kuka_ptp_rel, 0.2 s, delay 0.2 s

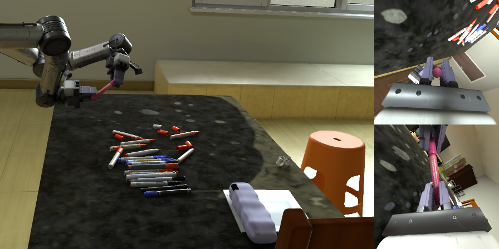R joints 94 -18 -140 95 -164 105 77, 523 101 102, 100 -1 4, -4 -41 91, 15. L joints 52 24 -30 73 -95 98 53, 612 166 132, -11 -69 -71, 39 -69 61, 18. Torso joints 238. Base. Camera 499 -1872 654, 18 93 -32, 98 -17 6

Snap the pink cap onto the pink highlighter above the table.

R: GRIP(0.0)
L: GRIP(42.3)
